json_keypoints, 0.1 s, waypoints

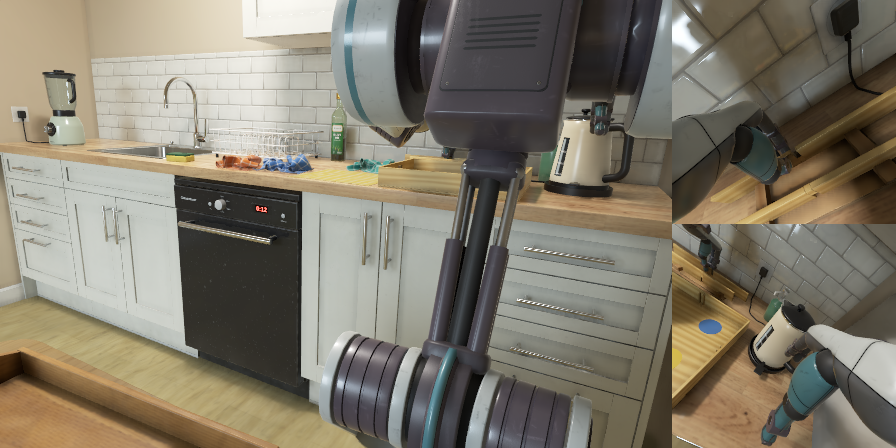R 681 -131 1104, 0 0 -100, 100 0 0, 119, tips 21 -14 152, 30 130 154, 6 130 155. L 1074 339 962, 0 1 -100, -100 0 0, 2, tips 21 -47 152, 29 -69 154, 5 -70 154. Base. Camera -601 -84 1128, 85 46 -25, 48 -88 3
{"right": {"points": [681.6, -130.6, 1224.0, 612.0, -130.5, 1104.0, 751.0, -130.5, 1103.9], "thumb": [21.3, -13.5, 151.9], "index": [30.0, 129.5, 153.6], "middle": [5.7, 130.2, 154.5]}, "left": {"points": [1074.1, 338.3, 1082.2, 1062.8, 339.0, 962.3, 1084.9, 339.0, 962.2], "thumb": [20.9, -47.1, 152.3], "index": [28.9, -69.2, 154.3], "middle": [5.1, -69.8, 154.0]}, "base": [0.0, 0.0, 0.000]}

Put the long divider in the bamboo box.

{"right": {"points": [681.2, -130.6, 1224.2, 611.7, -130.5, 1104.2, 750.7, -130.5, 1104.2]}, "left": {"points": [1073.8, 339.2, 1084.8, 1063.7, 339.1, 964.8, 1083.7, 339.1, 964.8], "thumb": [24.3, -71.7, 141.8], "index": [29.0, -50.3, 146.8], "middle": [6.0, -60.6, 149.5]}}
